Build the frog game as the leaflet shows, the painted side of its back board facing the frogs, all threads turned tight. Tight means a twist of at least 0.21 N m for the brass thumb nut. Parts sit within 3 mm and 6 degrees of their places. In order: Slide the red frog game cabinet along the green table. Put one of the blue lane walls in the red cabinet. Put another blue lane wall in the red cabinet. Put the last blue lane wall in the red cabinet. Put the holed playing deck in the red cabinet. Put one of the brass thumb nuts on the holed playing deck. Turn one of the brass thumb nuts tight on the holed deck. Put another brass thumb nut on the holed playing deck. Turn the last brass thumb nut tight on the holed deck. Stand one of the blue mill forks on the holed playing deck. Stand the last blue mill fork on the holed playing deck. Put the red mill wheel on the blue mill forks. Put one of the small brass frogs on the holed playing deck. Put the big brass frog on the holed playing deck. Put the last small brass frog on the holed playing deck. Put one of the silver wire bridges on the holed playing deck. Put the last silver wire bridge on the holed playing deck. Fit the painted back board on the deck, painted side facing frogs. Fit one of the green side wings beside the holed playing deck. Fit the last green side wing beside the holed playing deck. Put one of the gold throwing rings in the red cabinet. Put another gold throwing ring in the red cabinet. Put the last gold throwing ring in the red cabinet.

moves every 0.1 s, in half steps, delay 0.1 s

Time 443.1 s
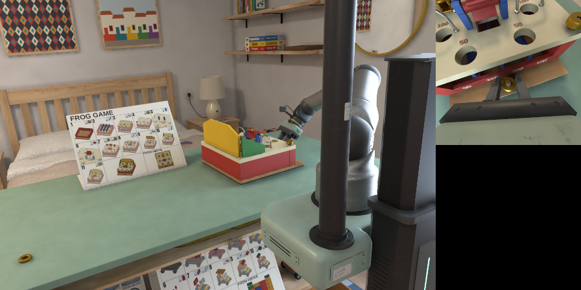C517 R555614595434573482475501597031e617536526

hold
hold
R500500500
hold
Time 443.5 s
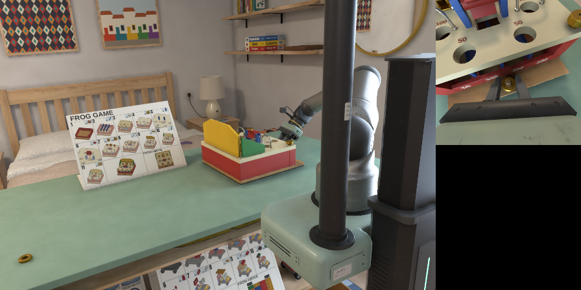C517 R555614595434573482475501597031e617536526

hold
hold
R500500500500500500515
hold
hold
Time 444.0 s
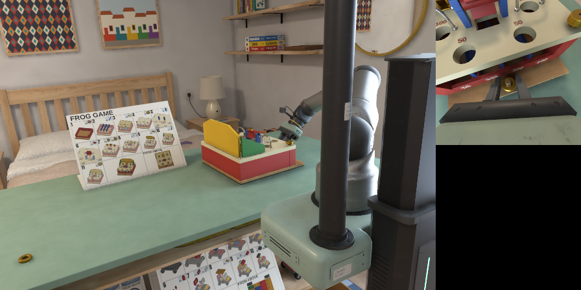C517 R555614595434573482475501597046e617536526

hold
R506496502
R521482505
R533462509
R541434512
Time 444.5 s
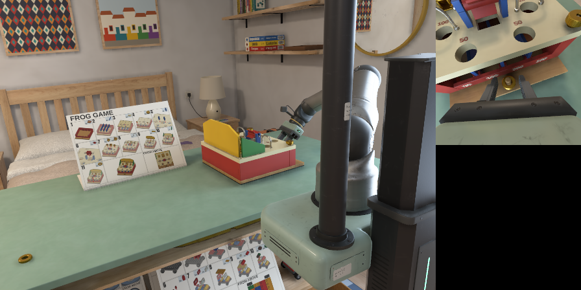C517 R558612596434573482475501597046e618534525

R537410510500500497506
R521390505
R503376500501500498500
R495374496501500498500
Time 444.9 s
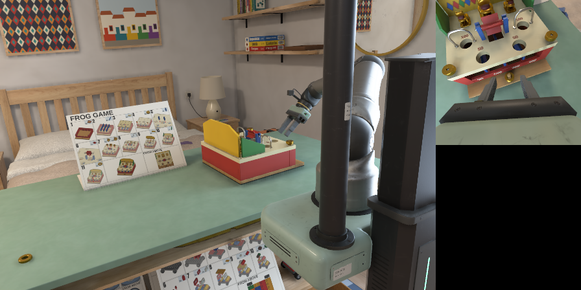C517 R564590598435574482475501597052e617522521

R480384483500500497500
R451410459500500497500
R427440434
R412472423501500498500
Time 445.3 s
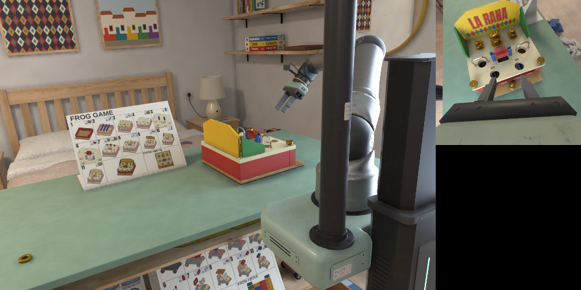C517 R556567591436575483475501597052e614506513

R406494419e491444459
R404500418500500497500e487452463
R407500417e478452466
R404500415501500498500e471454469
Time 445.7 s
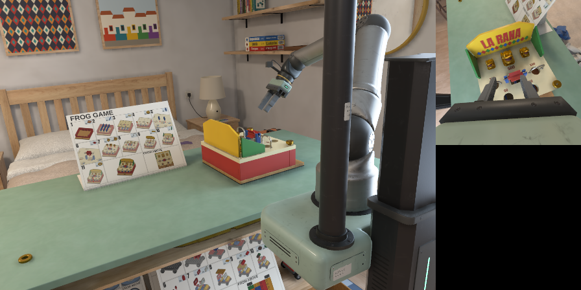C517 R535565574438577484476501597052e610494505

R404500415501500498500
R404500418501500498500
R404500418500500497500
R405500416500500497500
